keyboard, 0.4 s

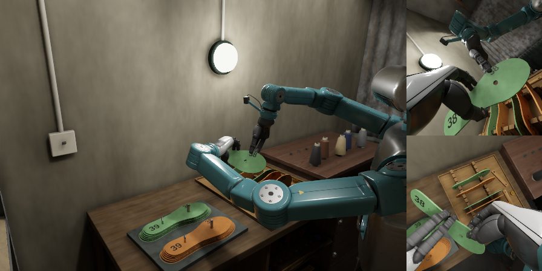R 183 375 991, -46 72 -52, 31 68 66, 0, tips 15 40 124, 23 55 126, 7 54 125. L 111 397 996, 36 71 60, -40 70 -59, 57, tips 15 -9 124, 23 -83 125, 6 -79 125. Base. Camera 614, 0 30 95, 100 0 0

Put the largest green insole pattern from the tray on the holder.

R> r2 z5 thumb 0 -15 4 index 2 11 3 middle 0 7 1 L> d1 r1 s1 x15
